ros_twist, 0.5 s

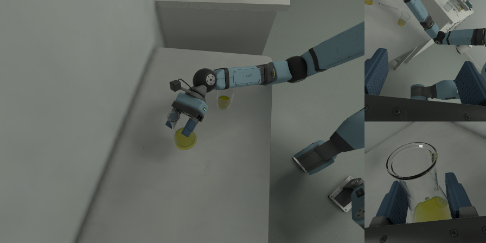R 735 -493 172, 87 42 -25, 38 -90 -19, 53. L 616 10 345, -28 -94 -19, -88 18 44, 94. Camera 808 -252 690, -16 -43 -89, -84 53 -10

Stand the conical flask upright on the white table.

right_twist: {linear: {x: 0.211, y: -0.041, z: -0.069}, angular: {x: -0.30, y: -0.14, z: 0.11}}
right_gripper: {position: 0.043}
left_twist: {linear: {x: 0.000, y: 0.000, z: 0.000}, angular: {x: 0.00, y: 0.00, z: 0.00}}
left_gripper: {position: 0.094}
